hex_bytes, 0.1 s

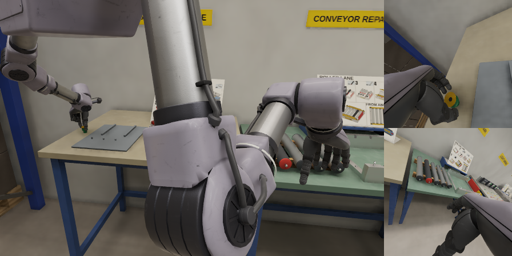R 301 278 495, 0 100 0, 71 0 71, 96, tips 15 -12 123, 26 105 124, 5 106 125, -16 106 122, -40 102 103. L -560 410 1151, 1 100 0, 62 -1 -78, 43, tips 15 -18 124, 23 -76 125, 5 -75 125, -11 -40 66, -27 -38 59. Base. Camera 444, 1 33 94, 100 -2 0

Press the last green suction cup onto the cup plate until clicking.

8008008008008008000008008008008008008008008008008008008008008008007FD800824800800800A6680080080080080080080080D800800800800800800800800800800
